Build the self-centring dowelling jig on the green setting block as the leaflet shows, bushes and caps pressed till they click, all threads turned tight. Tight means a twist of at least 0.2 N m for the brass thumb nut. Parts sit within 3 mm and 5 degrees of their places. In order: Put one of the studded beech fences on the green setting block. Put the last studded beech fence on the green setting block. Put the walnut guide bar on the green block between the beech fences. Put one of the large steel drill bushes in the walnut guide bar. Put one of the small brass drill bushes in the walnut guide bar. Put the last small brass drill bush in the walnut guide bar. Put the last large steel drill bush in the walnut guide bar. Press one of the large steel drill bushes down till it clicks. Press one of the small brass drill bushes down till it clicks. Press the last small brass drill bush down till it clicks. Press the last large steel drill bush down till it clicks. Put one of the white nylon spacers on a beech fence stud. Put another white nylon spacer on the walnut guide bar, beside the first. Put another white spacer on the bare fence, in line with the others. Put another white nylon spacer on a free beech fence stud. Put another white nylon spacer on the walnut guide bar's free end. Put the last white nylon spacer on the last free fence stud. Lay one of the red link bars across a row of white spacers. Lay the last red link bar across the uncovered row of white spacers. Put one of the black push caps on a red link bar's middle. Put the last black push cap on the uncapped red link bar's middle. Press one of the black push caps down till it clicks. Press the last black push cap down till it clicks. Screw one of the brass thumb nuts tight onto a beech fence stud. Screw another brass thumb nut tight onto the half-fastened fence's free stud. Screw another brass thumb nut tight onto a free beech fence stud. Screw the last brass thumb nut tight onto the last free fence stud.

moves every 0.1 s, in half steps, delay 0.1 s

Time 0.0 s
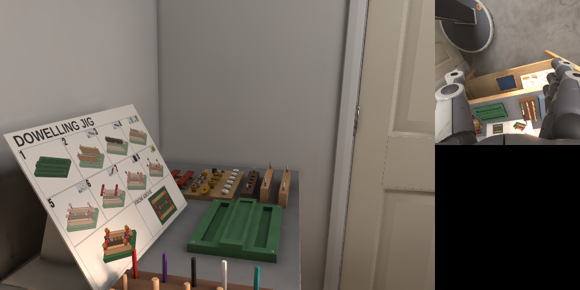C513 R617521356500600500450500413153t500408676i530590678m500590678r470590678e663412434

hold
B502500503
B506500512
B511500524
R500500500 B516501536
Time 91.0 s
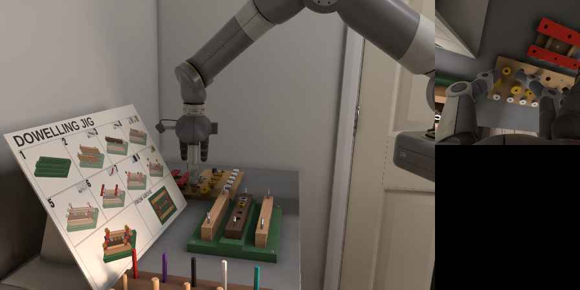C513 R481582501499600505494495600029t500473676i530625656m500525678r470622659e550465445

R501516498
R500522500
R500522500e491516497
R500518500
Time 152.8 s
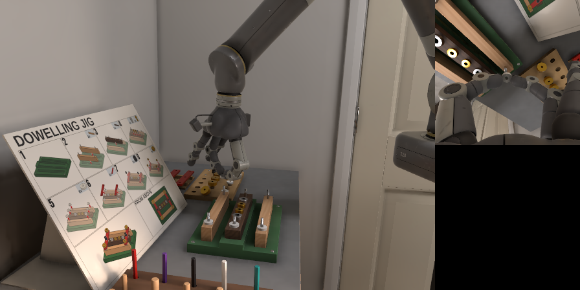C513 R502574472496600506445493583013t500480658i530613666m500516660r470618663e573443431

R500526500
R500526500
R500522500
R499520502
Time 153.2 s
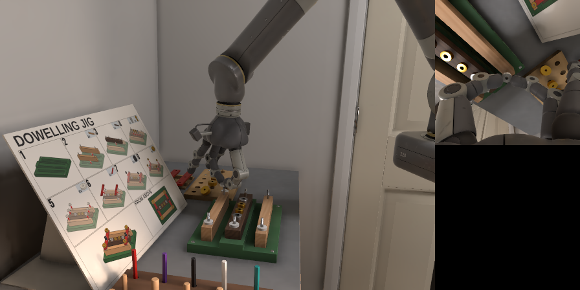C513 R502579472496600506445493583013t500480658i530613666m500516660r470618663e570446431

R502518501
R500516500
R500516500502500501500
R500508500
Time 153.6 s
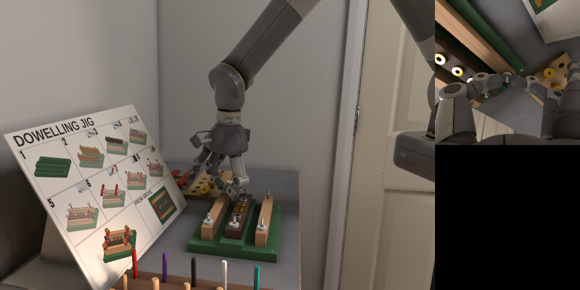C513 R502583473496600506445493583013t500480658i530613666m500516660r470618663e568447431

hold
R500500500
hold
Rm500498499
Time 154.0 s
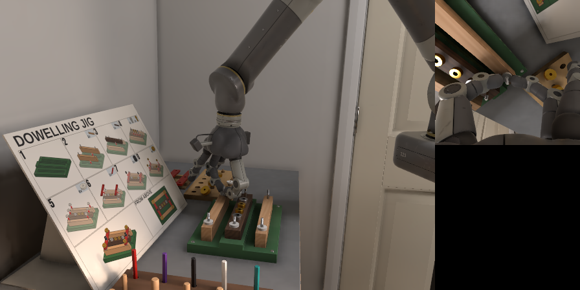C513 R502584473496600507445492583013t500480658i530613666m500516660r470618663e567448431

Rt500501500m500499500
Rt500499500m500501500
Rt500497500m500502500
Rt500496500m500504500
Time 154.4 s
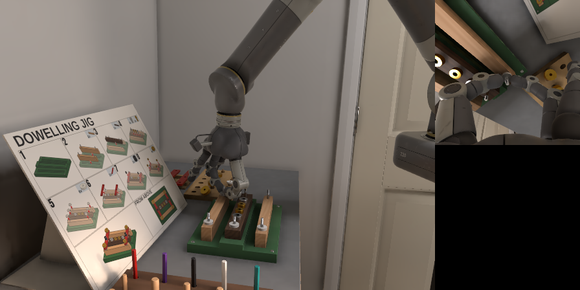C513 R502585473496600507445492583013t500480658i530613666m500516661r470618663e567448431

Rt500498500i500505496m500505500r500503498
Ri500508494m500503500r500505496
Ri500509493r500505495
R500498500i500507494r500505496
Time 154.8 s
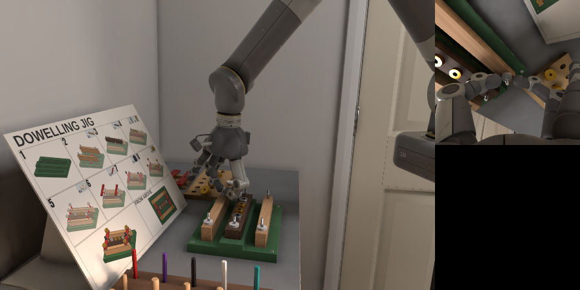C513 R502585473496600507445492583020t500477658i530617663m500520661r470619662e567448431

R500488500
R499474502r500502498
R500460511500492500500i500502499r500501499
R502452524502482501500
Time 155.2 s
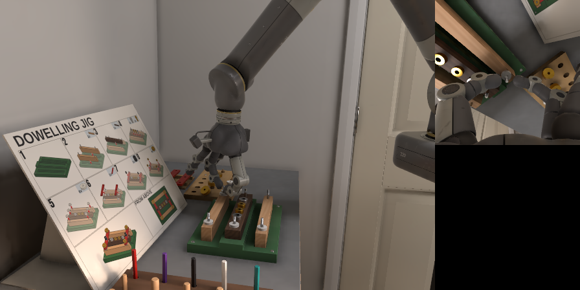C513 R502582473495600507445492583020t500477658i530623658m500520661r470624658e569446431

R503460550503472503500
R504476572503464503500
R504498578503462503500i500501499
R504516572503464503500
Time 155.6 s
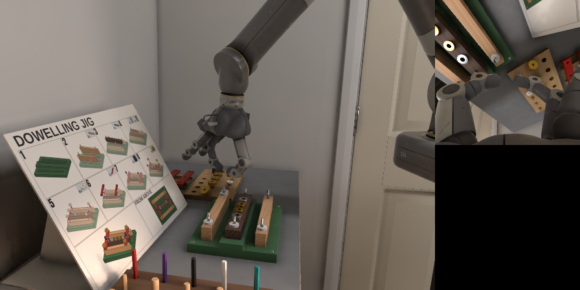C513 R503573483492599508430489570020t500477658i530623658m500520661r470625657e573441439

R504538554503466503500i500502498
R504554537502470505500
R502550520502480505500
R502536507501490503500
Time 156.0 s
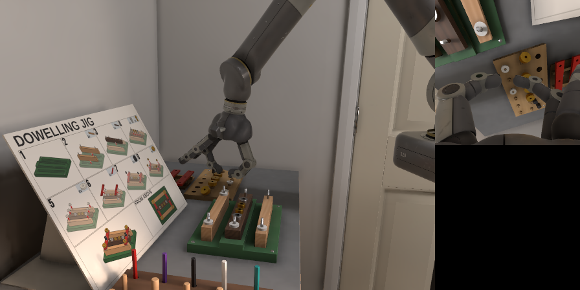C513 R503581495488599507414486549020t500477658i530623659m500520661r470625657e569443451

R500518500
R500506500i500503497
hold
hold
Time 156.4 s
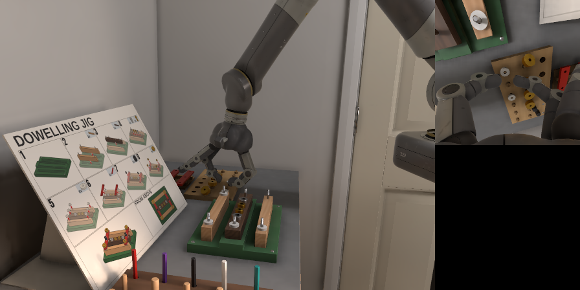C513 R503586496486599507412485545020t500477658i530623659m500520661r470625657e567444453

R500506500
R500512500500498500500
R500518500
R500522500
